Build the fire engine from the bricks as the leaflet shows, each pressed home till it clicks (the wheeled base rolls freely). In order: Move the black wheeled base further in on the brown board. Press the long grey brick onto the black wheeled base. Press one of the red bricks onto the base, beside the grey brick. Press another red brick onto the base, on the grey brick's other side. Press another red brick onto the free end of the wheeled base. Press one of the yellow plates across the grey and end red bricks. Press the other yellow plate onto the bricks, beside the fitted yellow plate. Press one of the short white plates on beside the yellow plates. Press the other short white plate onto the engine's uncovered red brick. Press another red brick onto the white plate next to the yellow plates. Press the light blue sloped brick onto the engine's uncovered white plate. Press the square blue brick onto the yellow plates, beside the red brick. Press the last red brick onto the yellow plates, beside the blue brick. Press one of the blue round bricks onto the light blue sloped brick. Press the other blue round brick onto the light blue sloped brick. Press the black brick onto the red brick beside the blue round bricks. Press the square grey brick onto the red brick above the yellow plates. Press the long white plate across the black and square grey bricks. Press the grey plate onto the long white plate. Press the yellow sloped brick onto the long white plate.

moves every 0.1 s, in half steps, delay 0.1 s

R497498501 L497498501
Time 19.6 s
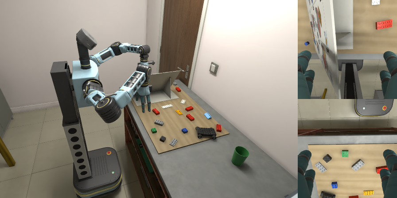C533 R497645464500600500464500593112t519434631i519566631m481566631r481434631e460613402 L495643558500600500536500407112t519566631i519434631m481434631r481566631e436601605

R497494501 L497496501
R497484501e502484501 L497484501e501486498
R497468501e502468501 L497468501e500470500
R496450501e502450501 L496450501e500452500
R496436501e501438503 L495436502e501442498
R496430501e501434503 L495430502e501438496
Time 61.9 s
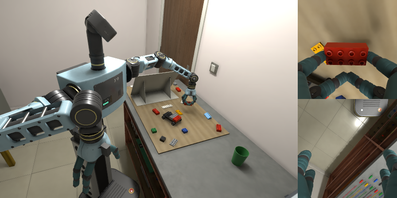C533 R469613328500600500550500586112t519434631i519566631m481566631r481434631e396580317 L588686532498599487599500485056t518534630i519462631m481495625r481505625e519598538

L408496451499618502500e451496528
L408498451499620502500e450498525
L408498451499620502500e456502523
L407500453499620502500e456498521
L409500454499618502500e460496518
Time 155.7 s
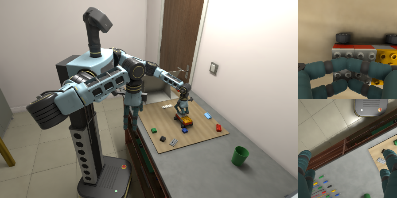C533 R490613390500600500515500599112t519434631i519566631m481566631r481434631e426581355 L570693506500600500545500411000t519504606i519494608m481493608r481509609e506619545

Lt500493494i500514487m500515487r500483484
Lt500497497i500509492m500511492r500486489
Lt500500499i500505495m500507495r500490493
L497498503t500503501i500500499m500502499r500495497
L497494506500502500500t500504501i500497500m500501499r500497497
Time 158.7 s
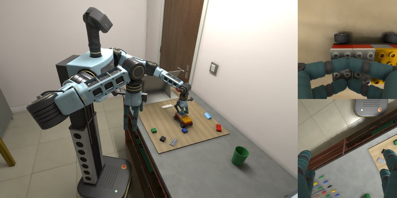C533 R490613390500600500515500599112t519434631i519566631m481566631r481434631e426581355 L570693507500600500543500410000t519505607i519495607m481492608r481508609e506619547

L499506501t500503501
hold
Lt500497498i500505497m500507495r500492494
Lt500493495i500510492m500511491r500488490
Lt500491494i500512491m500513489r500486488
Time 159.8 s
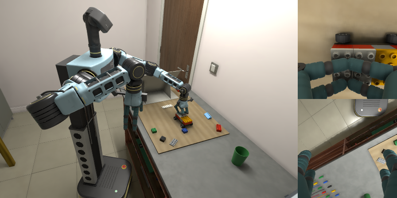C533 R490613390500600500515500599112t519434631i519566631m481566631r481434631e426581355 L570694507500600500543500410000t519505606i519495605m481492609r481508609e506619546

Lt500508502i500492503m500495500r500505500
Lt500506502m500494501r500506501
Lm500497500r500503500
Lt500500501r500502500
L497500503m500499501
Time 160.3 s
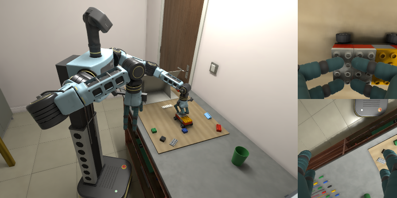C533 R490613390500600500515500599112t519434631i519566631m481566631r481434631e426581355 L570694507500600500543500410009t519513609i519488609m481487608r481512609e506619546

L497496503
L497492503m500500501
L497482503
L497474503t500500499
L496476501
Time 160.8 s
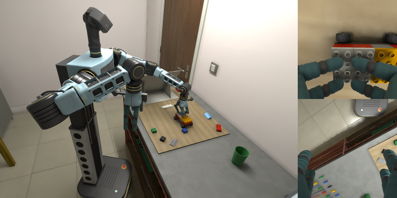C533 R490613390500600500515500599112t519434631i519566631m481566631r481434631e426581355 L570692507500600500543500410009t519513610i519487609m481487609r481513609e506619546

L497484503
hold
hold
hold
L499480501
L496462501
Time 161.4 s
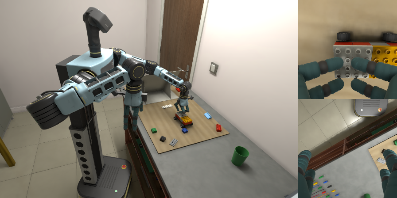C533 R490613390500600500515500599112t519434631i519566631m481566631r481434631e426581355 L570690507500600500543500410009t519512609i519487609m481487609r481513609e506618548

L497462503
hold
L497490503
hold
hold
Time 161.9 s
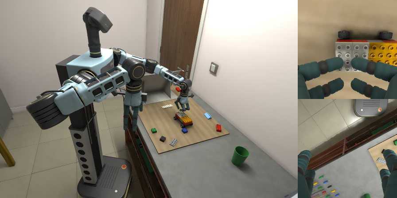C533 R490613390500600500515500599112t519434631i519566631m481566631r481434631e426581355 L570685507500600500543500410009t519512609i519487609m481487609r481513609e507616550

hold
Lt500500501i500500501r500500501
Lt500506508i500495508m500495507r500505508
Lt500521519i500479519m500478519r500521519
Lt500540522i500459522m500459522r500541522
Lt500546514i500456516m500456516r500544516
Li500463506m500463506r500537506
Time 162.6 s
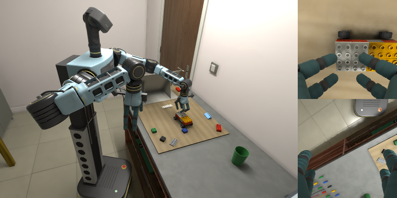C533 R490613390500600500515500599112t519434631i519566631m481566631r481434631e426581355 L570685507500600500543500410044t519531627i519471625m481471626r481529625e507616549

hold
Lt500506499
Lm500497499
L497496506500498500500t500495500i500506500m500505500r500495500
L491478525499490501500t500488500i500512500m500512500r500488500
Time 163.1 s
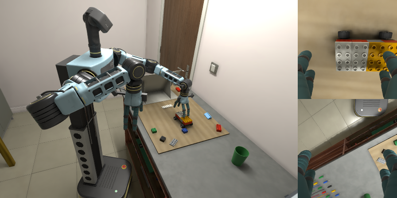C533 R490613390500600500515500599112t519434631i519566631m481566631r481434631e426581355 L570685507500600500543500410112t519565631i519434631m481434632r481566631e507616549

L481458550497480506500t500488500
L470434580494466508500t500491499i500510499m500510499r500490499
L461416602491454511500i500503499m500503499r500497499
L456402617490446512500t500498500i500503500m500503500r500496500
L451396624488442514500t500496501i500504501m500504501r500496501
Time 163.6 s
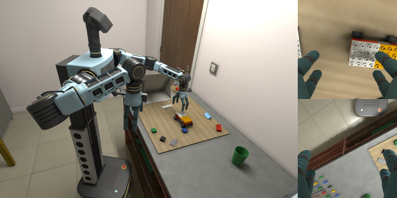C533 R490613390500600500515500599112t519434631i519566631m481566631r481434631e426581355 L566677516497600498556499417088t519552631i519448631m481447631r481553631e504613561

L451394627488442514500t500500501i500502500m500502500r500498500
L451394627488442514500
L451392627487442512500
L450392625485442511500i500499500
L448392627485440511500
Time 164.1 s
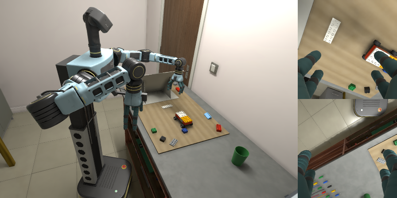C533 R490613391500600500515500599112t519434631i519566631m481566631r481434631e426581355 L557657540493599487583499444085t519551632i519450631m481449631r481551631e493606583

L448392627484442509500
L448392627483442508500
L450392625483442505500
L450394625483442505500
L450396623483442502500
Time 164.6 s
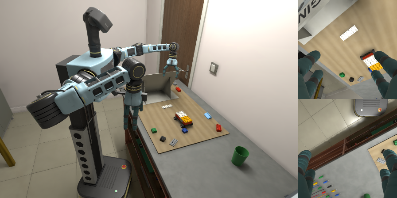C533 R490613391500600500515500599112t519434631i519566631m481566631r481434631e426581355 L548636564496597474598499481086t519551632i519449631m481449631r481551631e478599597

L452406618483442502500
L455422607483442499500
L461454588486450499500
L471484565489458500500
L482502539493474498500
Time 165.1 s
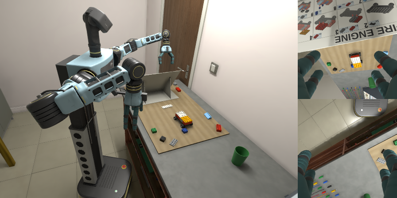C533 R490613391500600500515500599112t519434631i519566631m481566631r481434631e426581355 L541620585506593465599500516086t519551632i519449631m481449631r481551631e464594604

hold
hold
L497500500500498500500
hold
hold
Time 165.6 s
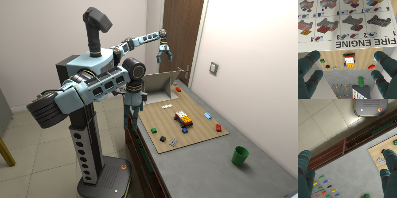C533 R490613391500600500515500599112t519434631i519566631m481566631r481434631e426581355 L538620591512592462595500531086t519551632i519449631m481449631r481551631e459593605

hold
B498502498
B494505494
B489508490
B484512485
B479515481
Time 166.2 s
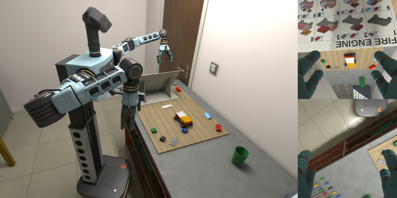C533 R486613392500600500517500599112t519434631i519566631m481566631r481434631e422581357 L538620591511592462596500529086t519551632i519449631m481449631r481551631e458593607

B475519477
B472522473
B468526469
B464529465
B460532462
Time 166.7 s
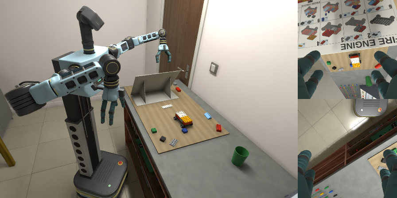C533 R467613398500600500525500597112t519434631i519566631m481566631r481434631e400581369 L535619592508592461598500521086t519551632i519449631m481449631r481551631e458593615

B457534459
B454537456
B451540453
B449542450
B446544448
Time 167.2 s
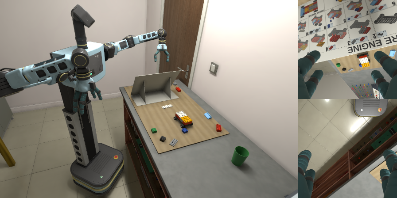C533 R431613415500600500541500591112t519434631i519566631m481566631r481434631e364581395 L531619595502592460600500504086t519551632i519449631m481449631r481551631e458593629

B445545446
B443547445
B442548443
B441549442
B440549442
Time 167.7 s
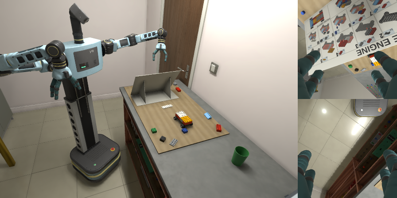C533 R393613443500600500558500581112t519434631i519566631m481566631r481434631e324581436 L527619600494592461599500484086t519551632i519449631m481449631r481551631e463593647

B440550442
B440550442
B441549442
B441548443
B442548444
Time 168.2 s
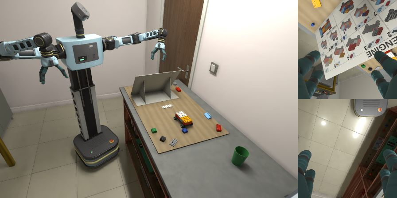C533 R360613480500600500574500567112t519434631i519566631m481566631r481434631e291581487 L524619606486592463593500464086t519551632i519449631m481449631r481551631e471593665

B444547445
B446545447
B447543449
B449541451
B452538454
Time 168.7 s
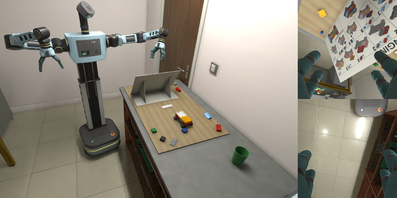C533 R338613520500600500586500552112t519434631i519566631m481566631r481434631e271581541 L523620611479592466585500447086t519551632i519449631m481449631r481551631e482593680

B456536457
B459533460
B462531463
B465528467
B469525470
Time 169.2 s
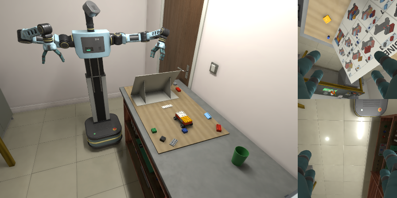C533 R326613552500600500592500538112t519434631i519566631m481566631r481434631e262581584 L522620615474592470576500435086t519551632i519449631m481449631r481551631e492593689

B473521474
B477517478
B481514483
B486510487
B491507492
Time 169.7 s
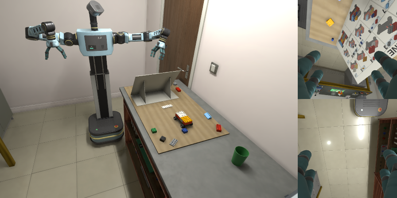C533 R321613571500600500595500531112t519434631i519566631m481566631r481434631e261581610 L522619618472592472570500429086t519551632i519449631m481449631r481551631e499593694

B496503496
B498504496
B496511491
B491523483
B487534474
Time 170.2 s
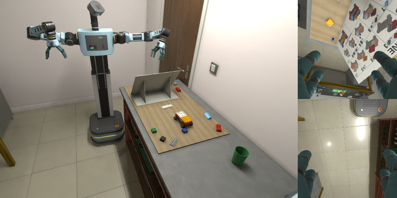C533 R320613574500600500596500529112t519434631i519566631m481566631r481434631e261581617 L522619617471592473569500427086t519551632i519449631m481449631r481551631e501593695

B483543467
B481551461
B479556457
B478560454
B478561453
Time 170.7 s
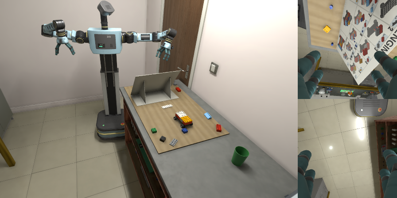C533 R329613600500600500599500515112t519434631i519566631m481566631r481434631e274581645 L535619614468592477558500419086t519551632i519449631m481449631r481551631e522593694

B478561453
B479558455
B480554459
B483547465
B486538471
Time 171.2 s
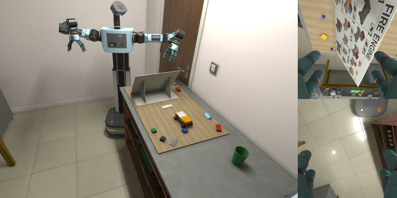C533 R343613626500600500600500499112t519434631i519566631m481566631r481434631e296581680 L549620607464592482544500410086t519551632i519449631m481449631r481551631e549593687

B489528478
B493518486
hold
hold
hold
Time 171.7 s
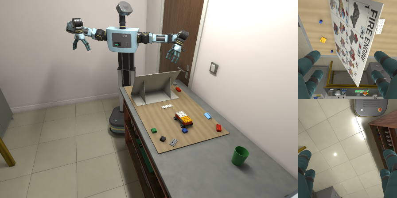C533 R349613634500600500600500494112t519434631i519566631m481566631r481434631e308581694 L553620604463592484539500408086t519551632i519449631m481449631r481551631e560593683

hold
L504500505
hold
hold
hold
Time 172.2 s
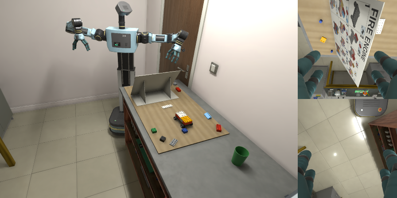C533 R349613634500600500600500494112t519434631i519566631m481566631r481434631e307581694 L553620604463592484539500408086t519551632i519449631m481449631r481551631e560593684

hold
hold
hold
hold
L505498506
